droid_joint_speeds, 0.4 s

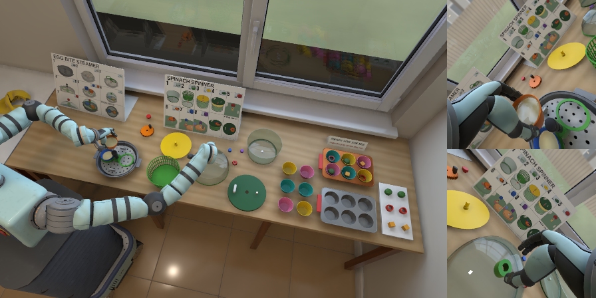R joints 52 55 -9 50 90 -80 -7, 631 -493 136, 0 0 -100, 96 27 0, 48, tips 13 9 105, 18 70 106, 3 69 105. L joints 84 22 -69 107 88 -129 144, 455 -54 174, 0 -1 -100, -100 -9 0, 60, tips 12 -6 104, 17 -81 107, 3 -76 105. Torso joints 226. Base. Camera 26 -831 1354, 47 21 -86, 45 -89 3

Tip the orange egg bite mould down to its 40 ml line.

[0.00, 0.00, 0.00, -0.01, 0.00, 0.00, -0.01, 0.41, 0.000, 0.000, 0.000, 0.000, 0.000, 0.000, 0.000, 0.000, 0.000, -0.30, 0.61, 0.17, 0.53, -0.23, 0.31, -0.58, 0.44, 0.000, 0.000, 0.000, 0.000, 0.000, 0.000, 0.000, 0.000, 0.000, 0.000, 0.000, 0.000, 0.000]
